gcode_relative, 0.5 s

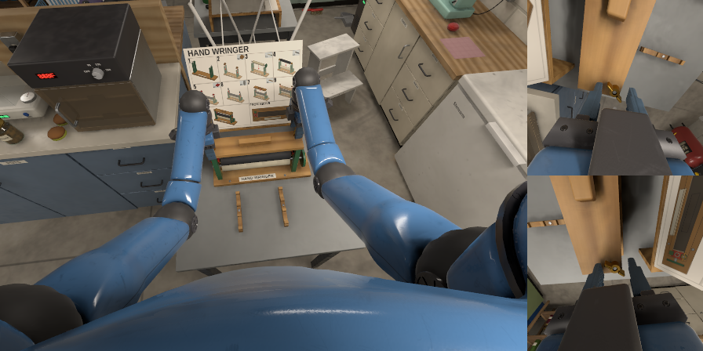R 647 -198 228, 0 0 -100, 99 11 0, 46. L 592 121 229, 0 0 -100, -99 -10 0, 45. Base. Head -7 62. Camera 94 -7 930, 47 -6 -88, -12 -99 0

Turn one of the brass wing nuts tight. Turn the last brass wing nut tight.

T1 G91 G1 X-0.6 Y-0.1 Z-1.8 A0.0 B0.0 C0.0 S23.9
T2 G91 G1 X0.5 Y-0.3 Z-1.9 A0.0 B0.0 C0.0 S23.5
